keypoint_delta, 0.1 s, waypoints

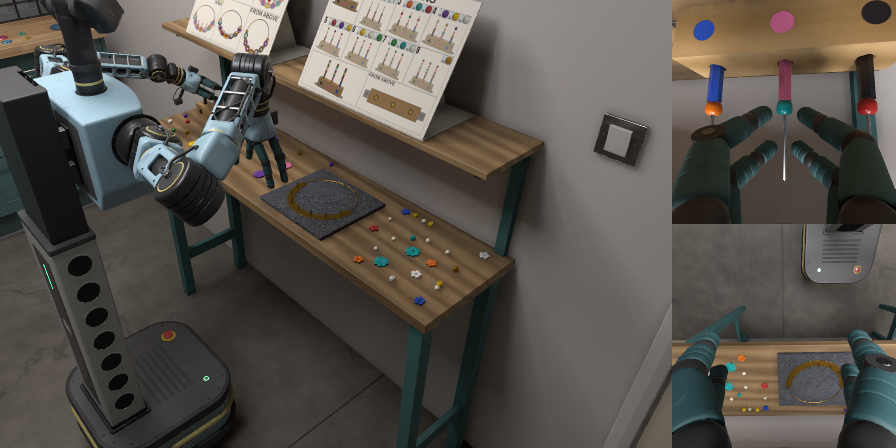R -165 635 1095, 0 100 0, -67 0 74, 112, tips 19 -66 131, 19 66 131, -19 66 131, -19 -66 131. L -415 789 1887, 70 54 47, -56 0 83, 22, tips 18 19 131, 19 -19 132, -19 -14 130, -19 15 130. Base. Camera 1706, 0 58 81, 100 -1 0

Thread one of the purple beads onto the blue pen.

R500500501501499499500501499r500500500 L499500500498500503503500495t500501500i500499500m500496501r500505501 B500501500
